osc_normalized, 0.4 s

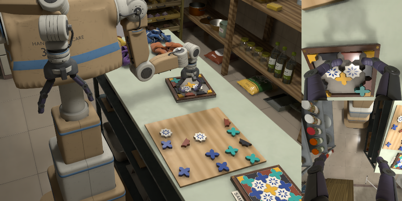R 401 -83 1239, 0 0 -100, 0 100 0, 126, tips 0 -74 146, 0 74 147. L -13 592 836, 2 2 -100, -21 -98 -3, 43, tips 0 30 130, 0 -29 131. Base. Camera 1271 -207 1843, -74 34 -58, 41 91 0

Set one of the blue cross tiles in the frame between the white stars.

[0.000, 0.000, 0.000, 0.000, 0.000, 0.000, -1.00, 0.000, 0.000, 0.000, 0.000, 0.000, 0.000, 0.395, -0.077, 0.095, 0.002, 0.003, -0.015, 0.41, 0.000, -0.010, 0.000, 0.000, 0.011, 0.000, 0.000, 0.000, 0.000]
